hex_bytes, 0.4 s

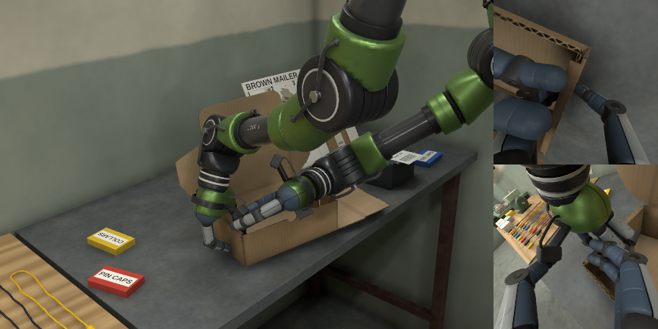R -36 471 871, -91 42 -6, 10 35 93, 39, tips 0 -30 145, 12 28 147, -12 24 145. L -66 549 919, 18 96 20, -69 27 -67, 7, tips 0 4 144, 12 -15 146, -12 -24 146. Base. Camera 575, -2 38 93, 100 5 0

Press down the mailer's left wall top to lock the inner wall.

8C07AD7A58008008009878007F180280080D80380083B7FC7FC806802800800800FF480073A7868008A47A98008A67CB800800800
